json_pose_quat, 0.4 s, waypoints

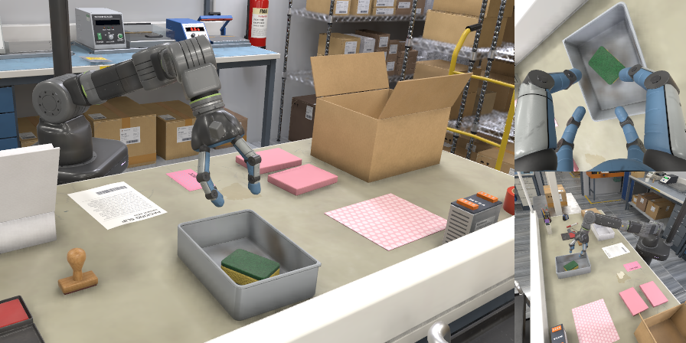R 580 -449 158, 41 -22 -89, -78 43 -46, 78, tips 0 -47 147, 47 0 147, 0 47 147, -47 0 147. Camera 727 -1353 571, -11 92 -38, 99 15 7
{"arm": {"position": [0.580, -0.449, 0.158], "rotation": [0.122, -0.493, 0.837, -0.204], "gripper": 0.078, "thumb": [0.000, -0.047, 0.147], "index": [0.047, 0.000, 0.147], "middle": [0.000, 0.047, 0.147], "ring": [-0.047, 0.000, 0.147]}}

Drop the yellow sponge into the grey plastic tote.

{"done": true}
